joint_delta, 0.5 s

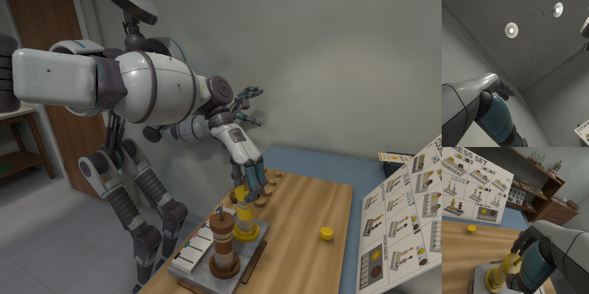R joints 135 50 -114 128 57 -89 115, 647 -192 184, 1 1 -100, 83 -55 0, 44, tips 20 24 153, 34 89 154, 9 89 154. L joints -9 13 17 141 12 21 5, 477 314 249, 100 -1 -2, -2 9 -100, 119, tips 21 14 152, 30 -130 154, 6 -130 154. Torso joints 421. Base. Camera 876 -690 543, -47 79 -40, 87 49 -5

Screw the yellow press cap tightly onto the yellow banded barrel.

R498493500496503488508485t504516497i499493499m499492498 L500501500499500500501500t500500500i500500500m500500500 B500500500
